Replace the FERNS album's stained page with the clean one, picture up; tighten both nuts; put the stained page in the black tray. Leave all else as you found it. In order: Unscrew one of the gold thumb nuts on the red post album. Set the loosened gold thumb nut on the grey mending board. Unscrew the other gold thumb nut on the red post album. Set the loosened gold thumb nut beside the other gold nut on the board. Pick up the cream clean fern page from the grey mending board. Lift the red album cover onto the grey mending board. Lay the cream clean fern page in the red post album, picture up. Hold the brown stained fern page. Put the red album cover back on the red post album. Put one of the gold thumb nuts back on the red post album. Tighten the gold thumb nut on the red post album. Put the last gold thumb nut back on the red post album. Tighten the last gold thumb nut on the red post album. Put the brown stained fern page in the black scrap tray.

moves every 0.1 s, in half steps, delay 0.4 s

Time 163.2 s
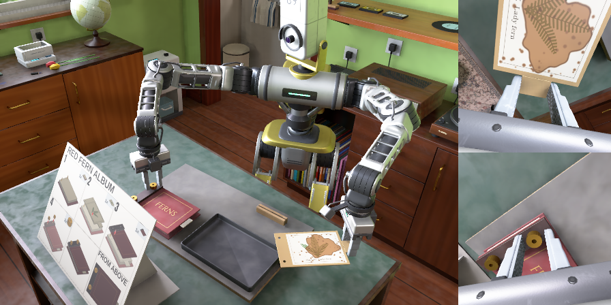C533 R442703512500600500587500550030e442640584 L578698442500600500495500600039e618635502

R498500501500386500500e500500500
R500500500500384500500
R500500500500382500500
R501500502500382500500
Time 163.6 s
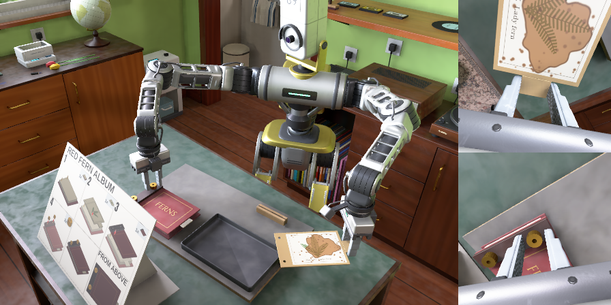C533 R442703512500600500571500571030e442640584 L578698442500600500495500600039e618635502

R500500500500384500500
R500500500500382500500e500500500
R500500500500382500500
R500500500500382500500
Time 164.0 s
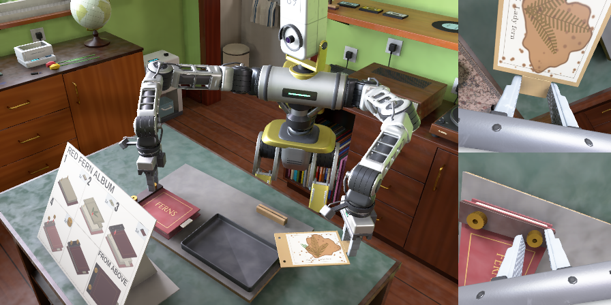C533 R442703512500600500489500599030e442641584 L578698442500600500495500600039e618635502

R500500500500382500500
R500500500500384500500e500500500
R500500500500384500500
R500500500500382500500
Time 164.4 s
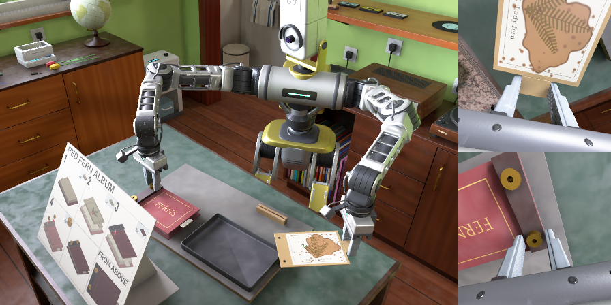C533 R442703512500600500416500554030e442642584 L578698442500600500495500600039e618635502

R498502501500382500500
R500500500499382498500
R500500500499384498500e500498500
R500500500500384500500
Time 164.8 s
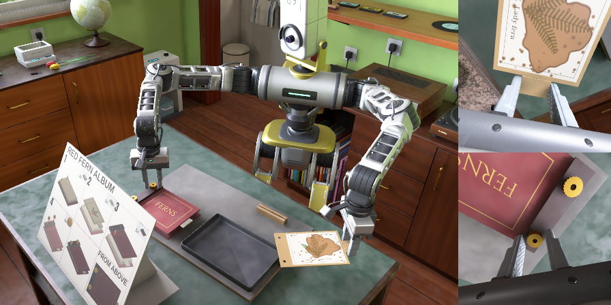C533 R442703512500600500405500468030e442643584 L578698442500600500495500600039e618635502

R500498500500382500500
R500500500500382500500
R500500500500382500500
R500502500500382500500e501498502
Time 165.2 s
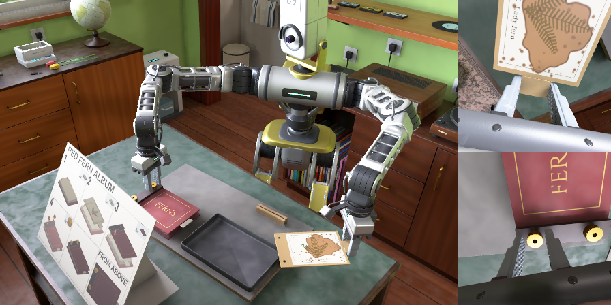C533 R442703512500600500466500406030e442643584 L578698442500600500495500600039e618635502

R500500500500382500500
R500498500500392500500
R500500500500434500500
R500500500500476500500
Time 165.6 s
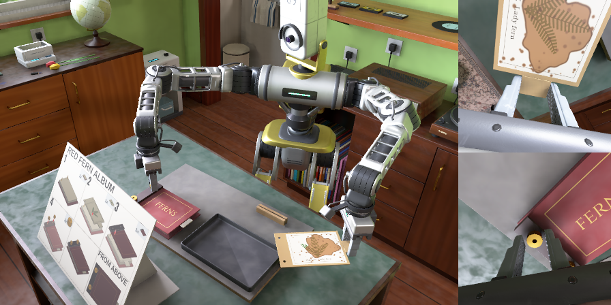C533 R442703512500600500552500415030e441644584 L578698442500600500495500600039e618635502

R500500500
hold
R500500500500502500486
hold
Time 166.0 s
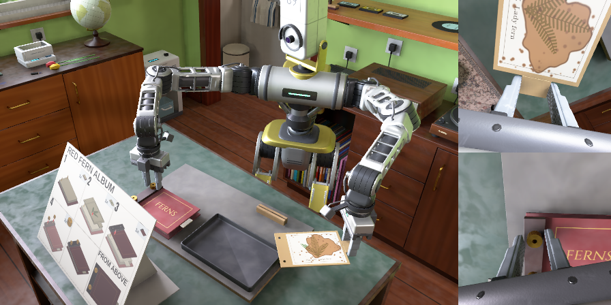C533 R442703512500600500593500462030e441644584 L578698442500600500495500600039e618635502

R500500500500500500500
hold
R500500500500508500500
R500500500500550500500
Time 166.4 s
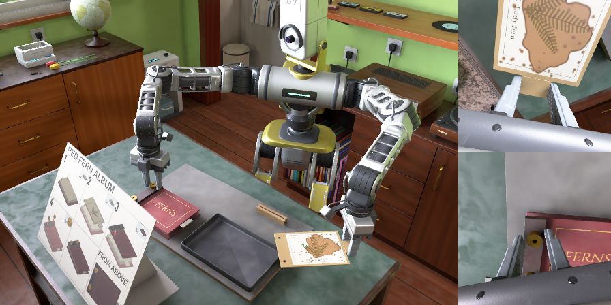C533 R442703512500600500593500462020e441644584 L578698442500600500495500600039e618635502

R500500500500594500500
R500500500500614500500e501492497
R500500500500616500500
R500500500500616500500
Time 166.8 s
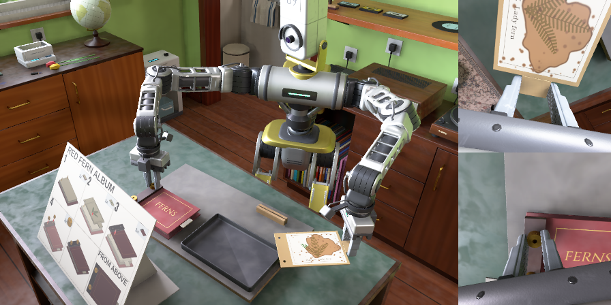C533 R442703512500600500590500456020e441644584 L578698442500600500495500600039e618635502

R500500500500618500500
R500500500500618500500
R500500500500618500500e501492497
R500500500500618500500
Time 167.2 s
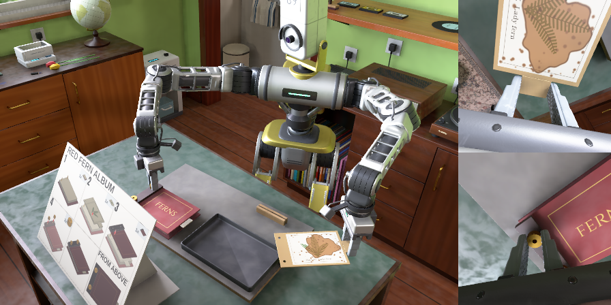C533 R442703512500600500526500403020e441644584 L578698442500600500495500600039e618635502

R500500500500618500500
R500500500500618500500
R500500500500618500500
R500500500500618500500e502490499
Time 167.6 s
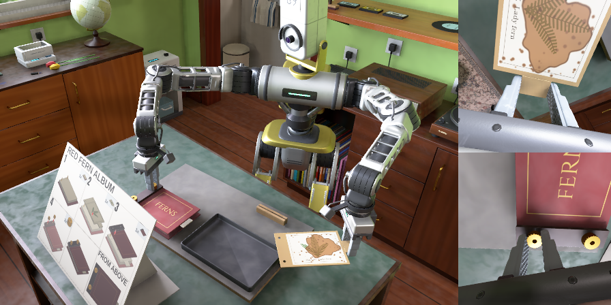C533 R442703512500600500441500420020e442643584 L578698442500600500495500600039e618635502

R500500500500616500500
R500500500500616500500
R500500500500618500500
R500500500500618500500
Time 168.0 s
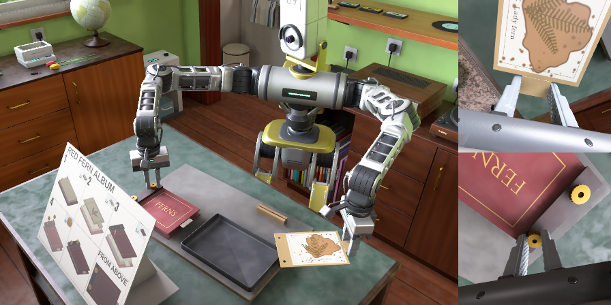C533 R442703512500600500400500497020e442642584 L578698442500600500495500600039e618635502

R500500500500618500500e502490499
R500500500500618500500
R500500500500618500500
R500500500500616500500
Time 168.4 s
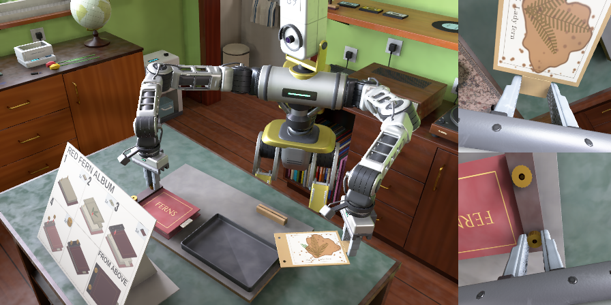C533 R442703512500600500435500576020e442642584 L578698442500600500495500600039e618635502

R500500500500616500500
R500500500500618500500
R500500500500610500511e501494497
R500500500500568500500
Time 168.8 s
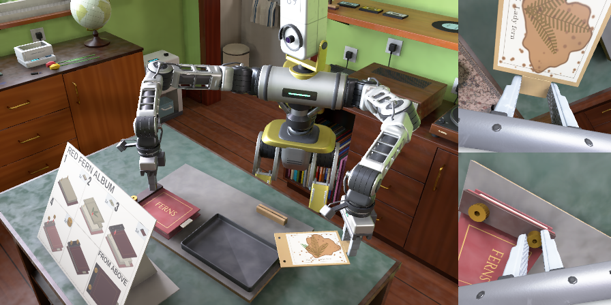C533 R442703512500600500518500598020e442640584 L578698442500600500495500600039e618635502

R500500500500524500500
hold
R500500500500492500500
R500500500500450500500
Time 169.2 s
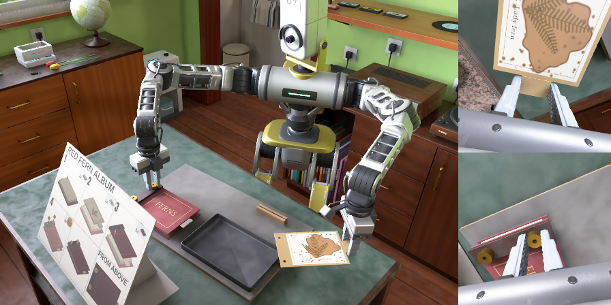C533 R442703512500600500584500554031e442640584 L578698442500600500495500600039e618635502

R500500500500404500500
R500500500500386500500e500500500
R500500500500384500500
R500500500500382500500
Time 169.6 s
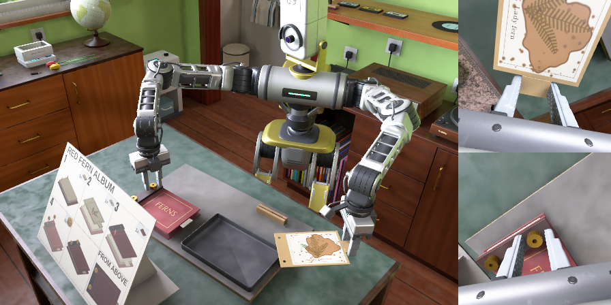C533 R442703512500600500583500556031e442640584 L578698442500600500495500600039e618635502

R500502500500382500500
R500500500500382500500
R500498500500382500500e500502500
R500500500500384500500
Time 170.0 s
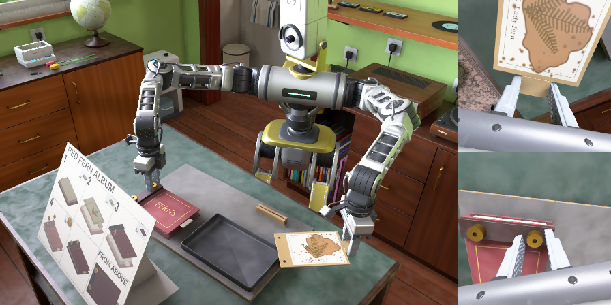C533 R442703512500600500512500599031e442641584 L578698442500600500495500600039e618635502

R500500500500384500500
R501502502500382500500e499500504
R500500500500382500500
R500498500500382500500
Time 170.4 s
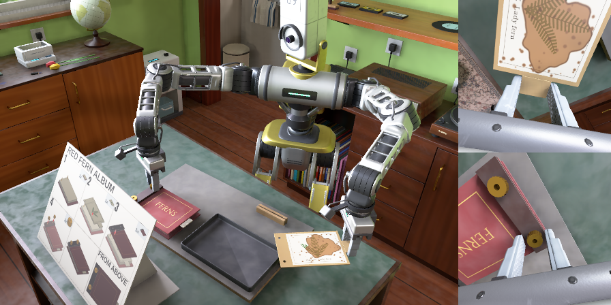C533 R442703512500600500430500571031e442642584 L578698442500600500495500600039e618635502

R500500500500382500500
R500500500499382498500
R500500500499384498500e500498500
R498502501500384500500
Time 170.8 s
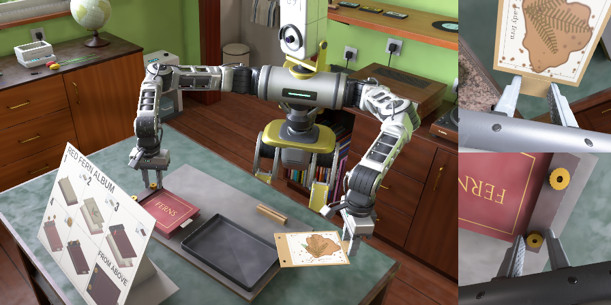C533 R442703512500600500401500490031e442643584 L578698442500600500495500600039e618635502

R500500500500382500500
R500500500500382500500
R500500500500382500500
R500500500500382500500e501496502
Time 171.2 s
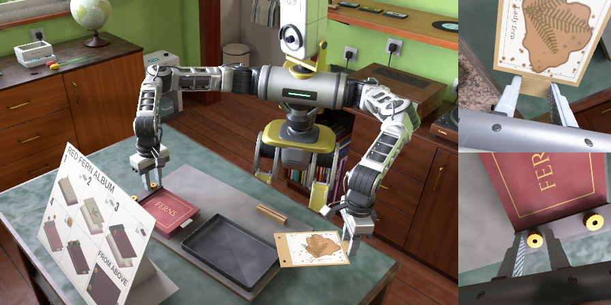C533 R442703512500600500446500416031e442643584 L578698442500600500495500600039e618635502

R500500500500384500500
R500500500500384500500
R500500500500390500486
R500500500500432500500
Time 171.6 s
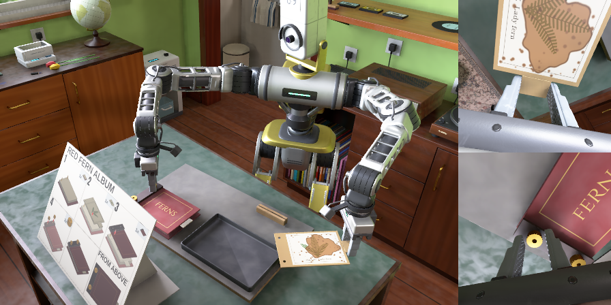C533 R442704512500600500532500405031e441644584 L578698442500600500495500600039e618635502

R500500500500476500500
hold
R500500500500508500500
R500500500500550500495
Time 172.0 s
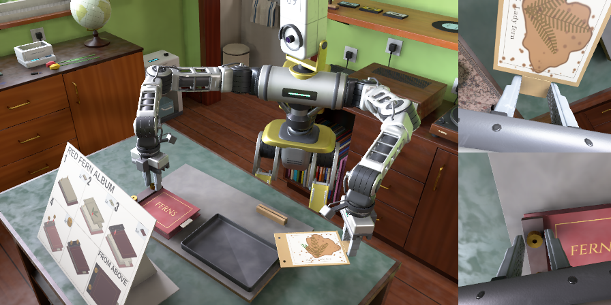C533 R442703512500600500591500459020e441645584 L578698442500600500495500600039e618635502

R500500500500596500500
R500500500500614500500e501492497
R500500500500616500500
R500500500500618500500
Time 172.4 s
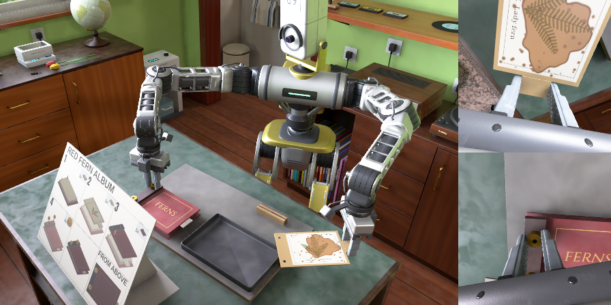C533 R442703512500600500590500456020e441645584 L578698442500600500495500600039e618635502

R500500500500618500500
R500500500500618500500e501494502
R500500500500618500500
R500500500500618500500
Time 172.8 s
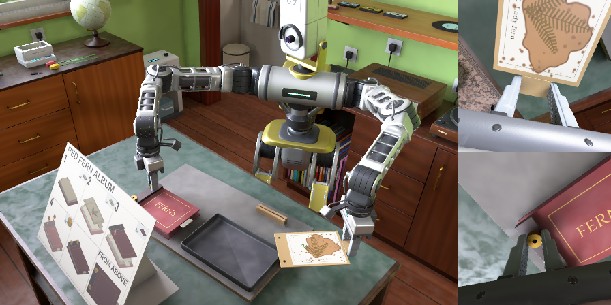C533 R442703512500600500526500403020e441644584 L578698442500600500495500600039e618635502

R500500500500616500500
R500500500500616500500e501494497
R500500500500618500500
R500500500500618500500
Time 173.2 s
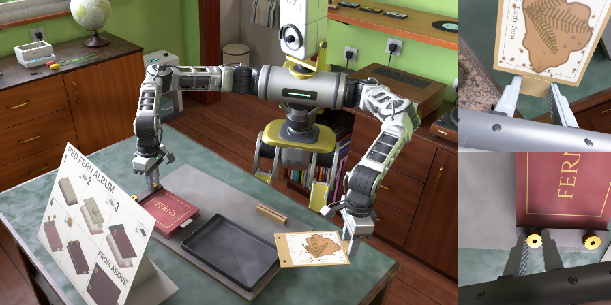C533 R442704512500600500440500420020e442643584 L578698442500600500495500600039e618635502

R500500500500618500500
R500500500500618500500e502490499
R500500500500618500500
R500500500500618500500
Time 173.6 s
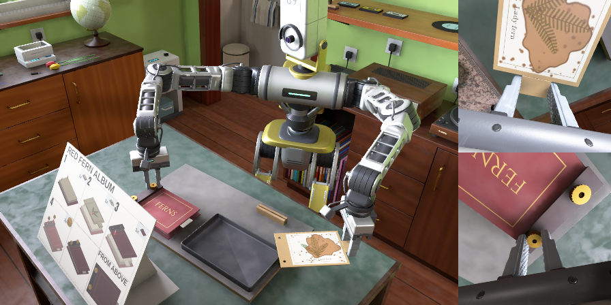C533 R442704512500600500400500496020e442642584 L578698442500600500495500600039e618635502

R500500500500618500500
R500500500500616500500
R500500500500616500500
R500500500500618500500e502490499
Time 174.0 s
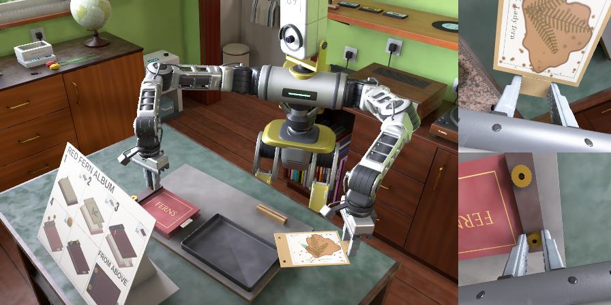C533 R442704512500600500435500576020e442641584 L578698442500600500495500600039e618635502

R500500500500618500500
R500500500500618500500
R500500500500610500500
R500500500500568500500
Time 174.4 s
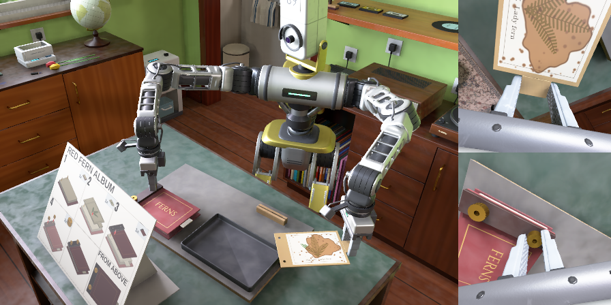C533 R442704512500600500518500598020e442640584 L578698442500600500495500600039e618635502

hold
R500500500500504500500
hold
hold
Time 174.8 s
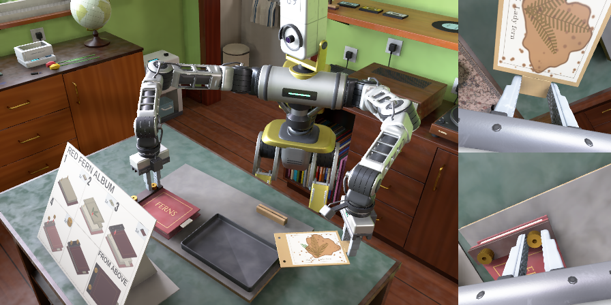C533 R442704512500600500584500554020e442640584 L578698442500600500495500600039e618635502

R500500500500500500510
hold
hold
hold
R500500500500490500500
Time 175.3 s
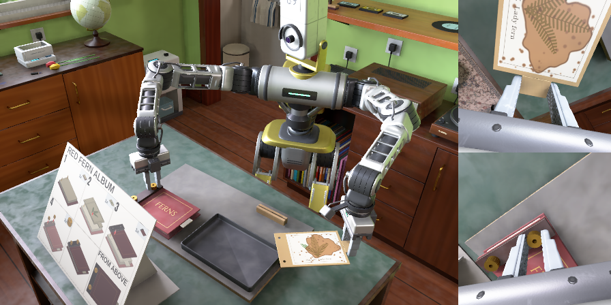C533 R442704512500600500587500550020e442640584 L578698442500600500495500600039e618635502

R500500500500450500500
R500500500500406500500e500500500
R500500500500386500500
R500500500500384500500
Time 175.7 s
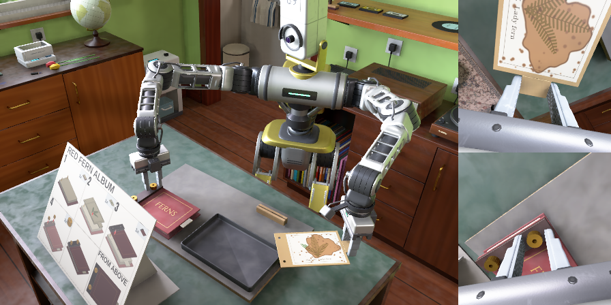C533 R442704512500600500586500551030e442640584 L578698442500600500495500600039e618635502

R500500500500384500500
R500500500500382500500e500500500
R500500500500382500500
R500500500500382500500
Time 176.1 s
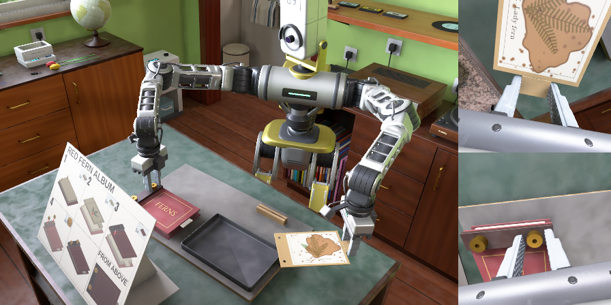C533 R442704512500600500533500594030e442641584 L578698442500600500495500600039e618635502

R500500500500382500500
R500500500500382500500
R500500500500384500500e500502500
R500500500500384500500
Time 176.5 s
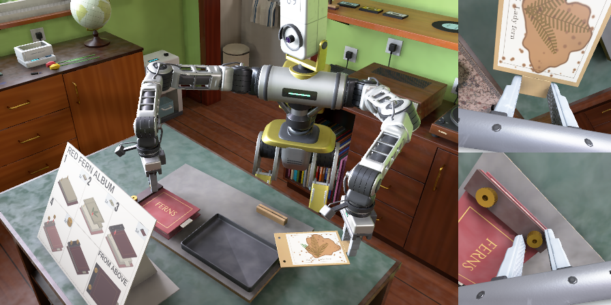C533 R442704512500600500447500585030e442642584 L578698442500600500495500600039e618635502

R500500500499382498500
R501500502500382500500e499498504
R500500500500382500500
R500500500500382500500
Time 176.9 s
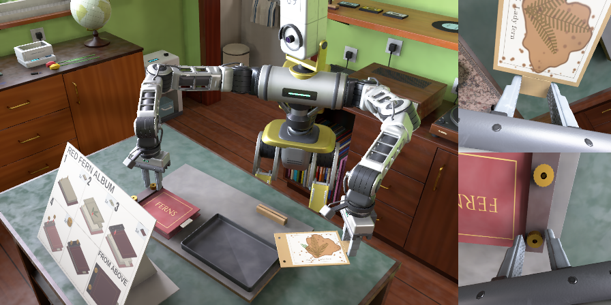C533 R442704512500600500401500512030e442643584 L578698442500600500495500600039e618635502

R500500500500384500500
R500500500500384500500
R500500500500382500500e500500500
R500500500500382500500
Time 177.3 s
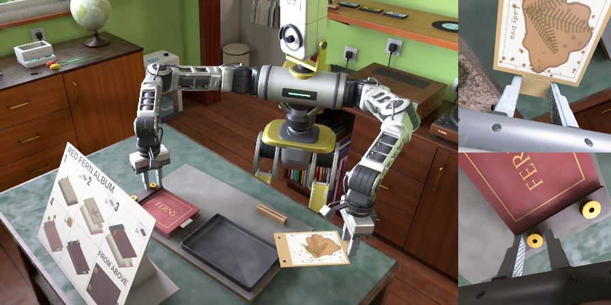C533 R442704512500600500429500430030e442643584 L578698442500600500495500600039e618635502

R500500500500382500500
R498500501500382500500
R500500500500382500500e501498502
R500500500500392500483
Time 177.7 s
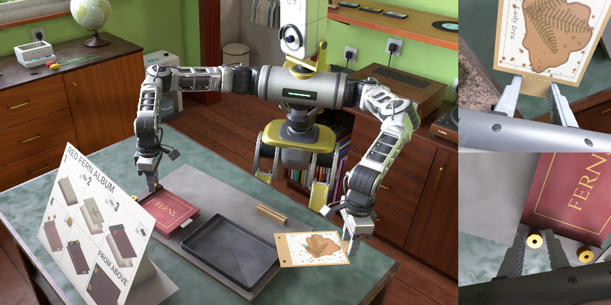C533 R442704512500600500510500400030e441644584 L578698442500600500495500600039e618635502

R502500499500432500500
R500500500
hold
R500500500500508500493
